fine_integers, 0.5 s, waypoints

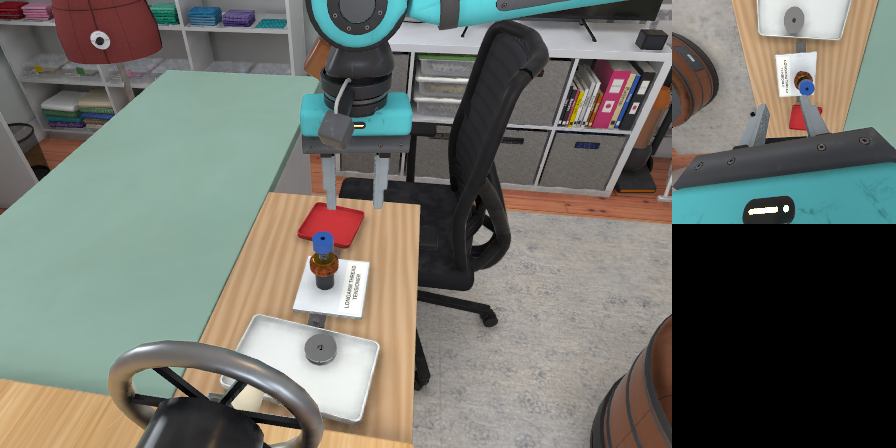R 785 396 921, 0 0 -100, 87 49 0, 44. Camera 587 770 1242, 39 -65 -65, -87 -50 -2
78454,39617,92064,-15777,-27126,-42,4370

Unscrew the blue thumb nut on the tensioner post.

82256,40582,88792,-27527,-15153,27,4370
